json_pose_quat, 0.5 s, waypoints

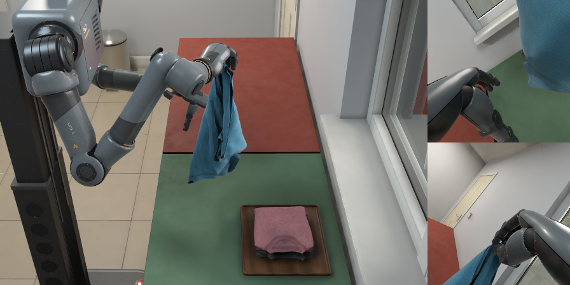R 489 -84 510, 30 60 -74, 34 65 67, 0, tips 17 46 120, 25 60 124, 6 60 123, -13 56 121. L 426 94 201, 3 -10 -99, -100 -5 -3, 96, tips 17 12 122, 29 -105 124, 6 -105 125, -18 -105 121. Base. Camera 507 -1435 1224, -3 81 -58, 100 2 -1
{"right": {"position": [0.489, -0.084, 0.510], "rotation": [0.082, 0.221, 0.906, 0.352], "gripper": 0.000, "thumb": [0.017, 0.046, 0.120], "index": [0.025, 0.060, 0.124], "middle": [0.006, 0.060, 0.123], "ring": [-0.013, 0.056, 0.121]}, "left": {"position": [0.426, 0.094, 0.201], "rotation": [0.024, 0.722, -0.690, 0.046], "gripper": 0.096, "thumb": [0.017, 0.012, 0.122], "index": [0.029, -0.105, 0.124], "middle": [0.006, -0.105, 0.125], "ring": [-0.018, -0.105, 0.121]}, "base": [0.000, 0.000, 0.000]}

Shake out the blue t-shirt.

{"right": {"position": [0.532, -0.080, 0.510], "rotation": [0.122, 0.324, 0.875, 0.339], "thumb": [0.019, 0.061, 0.113], "index": [0.024, 0.045, 0.118], "middle": [0.006, 0.054, 0.121]}, "left": {"position": [0.425, 0.090, 0.211], "rotation": [0.060, 0.738, -0.663, 0.107], "thumb": [0.017, 0.010, 0.123], "index": [0.029, -0.103, 0.124], "middle": [0.006, -0.104, 0.125]}, "base": [0.000, 0.000, -0.001]}
